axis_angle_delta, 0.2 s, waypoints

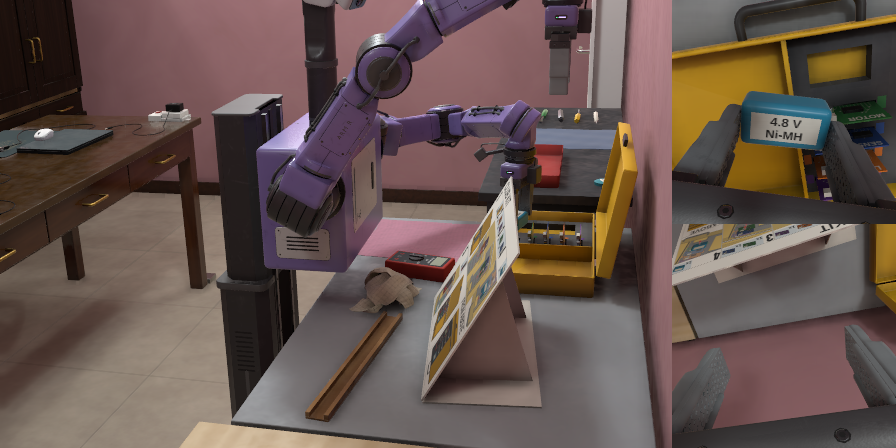R 512 -201 488, 0 0 -100, 0 100 0, 94. L 421 233 114, 0 0 -100, 34 94 0, 67. Base. Camera 554 -1702 756, -26 91 -32, 96 26 -4

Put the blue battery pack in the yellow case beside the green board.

right position: 0.0 0.0 0.0; rotation: -0.49 -0.74 -0.46 0.1
left position: -1.7 4.6 -0.4; rotation: 0.05 0.04 1.00 11.0; gripper: 5.7
base: 0.0 0.0 0.0
